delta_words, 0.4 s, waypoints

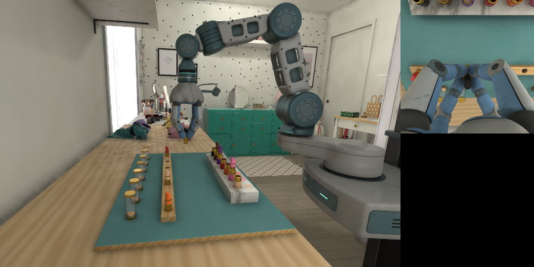R -43 132 677, 0 100 0, -59 0 -81, 10, tips 0 -13 157, 14 0 157, 0 15 158, -15 0 157. Base. Camera 282, 0 20 98, 100 -2 0

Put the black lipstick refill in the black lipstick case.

R right 70 up 10 away 70 tipaway 0 close 10t500511495i484500492m500483491r514500493 B500500500
